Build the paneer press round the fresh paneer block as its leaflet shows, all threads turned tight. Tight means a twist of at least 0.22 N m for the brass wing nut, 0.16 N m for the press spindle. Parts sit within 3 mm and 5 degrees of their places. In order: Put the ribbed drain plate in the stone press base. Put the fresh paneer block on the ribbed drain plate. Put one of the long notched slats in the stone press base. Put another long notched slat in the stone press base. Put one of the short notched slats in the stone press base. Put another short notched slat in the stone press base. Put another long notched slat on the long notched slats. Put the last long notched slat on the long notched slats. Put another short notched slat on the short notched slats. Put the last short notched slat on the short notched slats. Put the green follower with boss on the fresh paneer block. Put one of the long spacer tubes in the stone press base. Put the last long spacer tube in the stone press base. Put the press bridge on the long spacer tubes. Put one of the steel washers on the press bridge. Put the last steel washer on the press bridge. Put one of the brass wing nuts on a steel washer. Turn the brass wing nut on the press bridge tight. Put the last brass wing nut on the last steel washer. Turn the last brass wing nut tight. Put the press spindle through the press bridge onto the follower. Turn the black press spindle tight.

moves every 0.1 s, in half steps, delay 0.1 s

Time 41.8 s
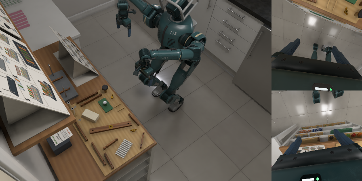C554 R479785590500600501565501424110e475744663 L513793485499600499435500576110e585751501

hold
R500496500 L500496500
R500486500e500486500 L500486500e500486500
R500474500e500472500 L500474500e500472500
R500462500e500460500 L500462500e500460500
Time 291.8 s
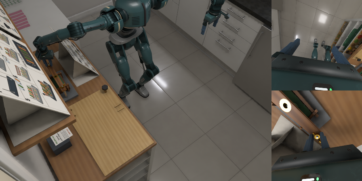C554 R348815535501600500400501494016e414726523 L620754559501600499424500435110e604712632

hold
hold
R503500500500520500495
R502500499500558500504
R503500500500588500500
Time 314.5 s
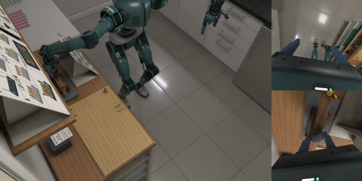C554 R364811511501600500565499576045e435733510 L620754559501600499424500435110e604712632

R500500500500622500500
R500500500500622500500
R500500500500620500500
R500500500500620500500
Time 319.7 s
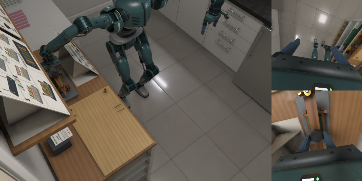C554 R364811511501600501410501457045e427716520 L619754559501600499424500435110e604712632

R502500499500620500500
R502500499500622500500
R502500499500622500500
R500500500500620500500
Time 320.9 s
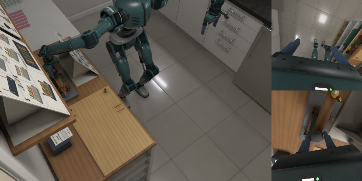C554 R364811511501600500556499583045e435732510 L620754559501600499424500435110e604712632

R500502500500622500500
R500502500500620500500
R500502500500620500500
R501502502500622500500
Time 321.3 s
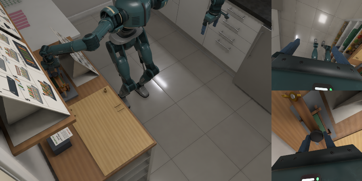C554 R364812511501600500599499511045e436736508 L620754559501600499424500435110e604712632

R501502502500622500500
R501502502500622500500
R501502502500622500500
R501502502500622500500
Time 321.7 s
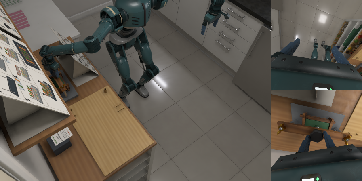C554 R364812511500600500572500430045e437740507 L619754559501600499424500435110e604712632

R503502500500614500500
R503502500500574500500
hold
hold
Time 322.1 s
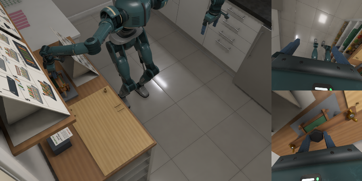C554 R364812511500600500525500403045e438742507 L619754559501600499424500435110e604712632

hold
R503500500502500499510
R503500500502500499507
hold
hold
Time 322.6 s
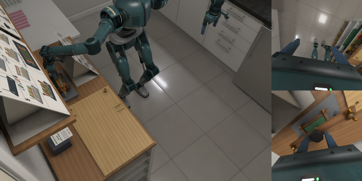C554 R364812511501600501525501403055e438742507 L620754559501600499424500435110e604712632

R498500501500474500500
R500500500500430500500
R500500500500396500500
R500500500499384498500
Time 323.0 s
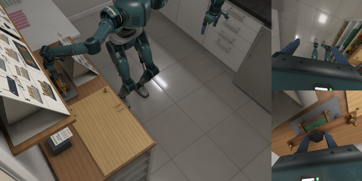C554 R364812511500600501554500416052e438740507 L620754559501600499424500435110e604712632

R500500500499384498500
R500500500500384500500
R500500500501384502500
R500500500500384500500
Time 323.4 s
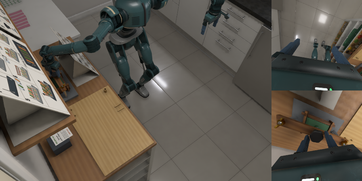C554 R364812511501600500599499484052e437737508 L620754559501600499424500435110e604712632

R500500500500384500500
R500500500500382500500
R500498500500382500500
R500498500500384500500
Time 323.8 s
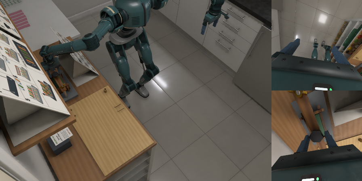C554 R364812511501600500578499563052e435734509 L620754559501600499424500435110e604712632

R500500500500384500500
R500500500500384500500
R500500500500384500500
R500500500500384500500
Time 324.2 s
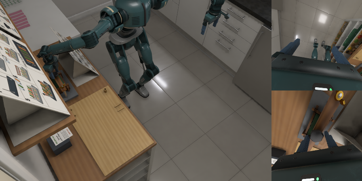C554 R364812511501600501506499600052e434730511 L620754559501600499424500435110e604712632

R500500500500382500500
R500500500500382500500
R500500500500384500500
R500500500500384500500e484470518
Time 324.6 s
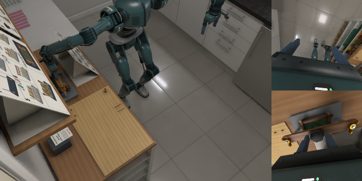C554 R364812511501600501429500571052e432725514 L620754559501600499424500435110e604712632

R498500501500408500500
R500500500500454500500
R500500500500488500500
hold
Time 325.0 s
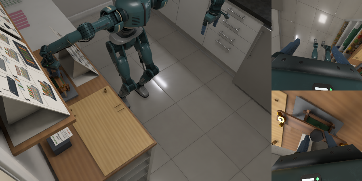C554 R364812511501600501404501526052e430722516 L620754559501600499424500435110e604712632

hold
R500500500500500500487
hold
hold
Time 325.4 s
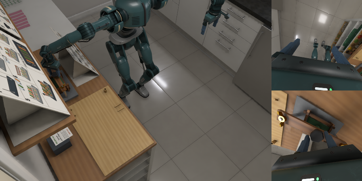C554 R364812511501600501403500526045e430722516 L620754559501600499424500435110e604712632

R500500500
R500500500500524500500
R500500500500566500492
R500500500500598500500
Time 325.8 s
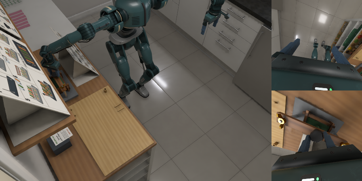C554 R364812511501600501411500545045e431723515 L620754559501600499424500435110e604712632

R500500500500610500500
R500500500500612500500
R500500500500610500500
R500500500500610500500
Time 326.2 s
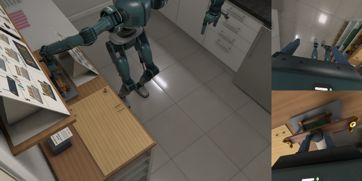C554 R364812511501600501470500595045e433728512 L620754559501600499424500435110e604712632

R500500500500610500500
R500500500500612500500
R500500500500612500500
R500500500500610500500
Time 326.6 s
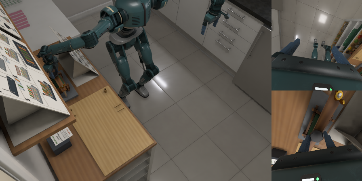C554 R364812511501600500547499588045e435732510 L620754559501600499424500435110e604712632

R500500500500610500500
R500500500500610500500
R500500500500612500500
R500500500501612502500
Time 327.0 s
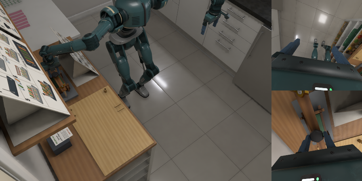C554 R364812511501600500596499529045e436736509 L620754559501600499424500435110e604712632

R500500500501612502500
R500500500500612500500
R500502500500614500500
R502502499500590500500
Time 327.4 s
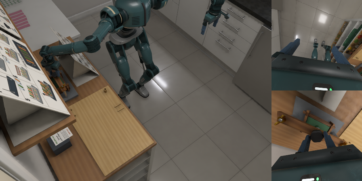C554 R364812511501600500588500453046e437739508 L620754559501600499424500435110e604712632

R502502499500548500500
hold
hold
R501500502499504498511
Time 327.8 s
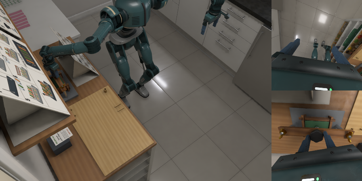C554 R364812511500600501577500436045e437740507 L620754559501600499424500435110e604712632

hold
hold
R500500500
hold
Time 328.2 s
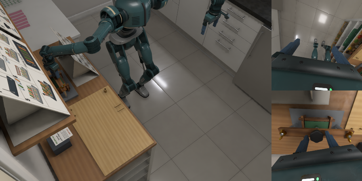C554 R364812511501600500576499435056e437740507 L620754559501600499424500435110e604712632

hold
R500492500
R500482500
R503466500
R505452503
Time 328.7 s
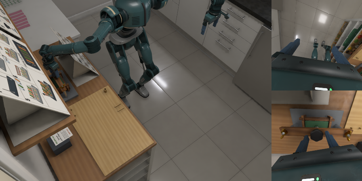C554 R364808511501600500576499435056e438739507 L620754559501600499424500435110e604712632

R517444514
R532442526500500500540
R553448539500500500540
R568454550500500500540
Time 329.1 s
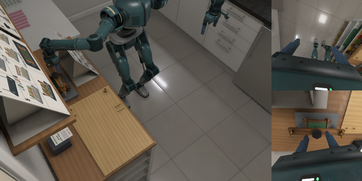C554 R371797516501600500576499435065e445734507 L619754559501600499424500435110e604712632

R571464553502500499534
R564470548
R545480535
R529488522
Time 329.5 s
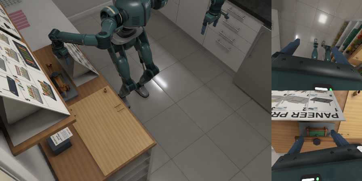C554 R384790525501600500576499435100e456730507 L620754559501600499424500435110e604712632

R513494513
hold
R500500500500500500500
hold
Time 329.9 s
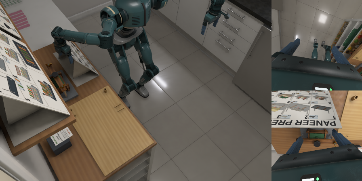C554 R385789527501600500576499435099e457730507 L620754559501600499424500435110e604712632

hold
hold
hold
hold
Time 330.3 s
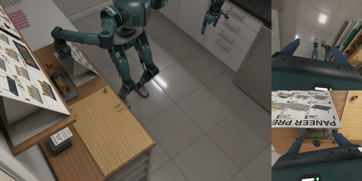C554 R385789527501600500576499435099e457730507 L620754559501600499424500435110e604712632

hold
hold
hold
hold
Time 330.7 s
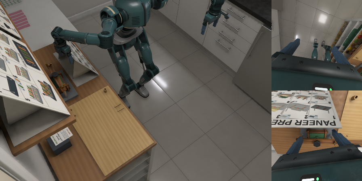C554 R385789527501600500576499435099e457730507 L620754559501600499424500435110e604712632

done
